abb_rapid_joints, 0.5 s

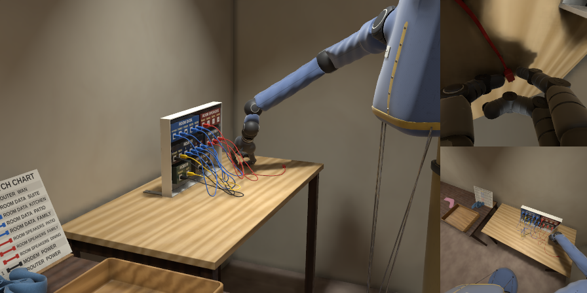R joints 31 73 -62 85 -50 -51 120, 604 -866 845, 15 -61 -78, 83 -35 43, 0, tips 0 -27 168, 15 13 178, -15 -25 119. Torso joints 920. Base. Camera 826 1847 1573, -4 -97 -23, -100 4 0
MoveAbsJ [30.9,72.7,-61.9,85.1,-50.4,-51.0,119.6], vmax, fine, tool0;
g_MoveTo 0.0;
Set_thumb [0.0,-26.9,168.1];
Set_index [15.2,12.9,178.0];
Set_middle [-15.2,-25.4,118.8];
Set_torso [919.6];
Set_base [0.0,0.0,0.0];

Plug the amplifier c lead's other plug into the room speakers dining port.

MoveAbsJ [30.8,72.5,-61.8,84.8,-50.0,-51.0,119.9], vmax, fine, tool0;
Set_thumb [0.0,-24.8,164.3];
Set_index [15.2,-3.1,169.5];
Set_middle [-15.2,-25.4,118.6];
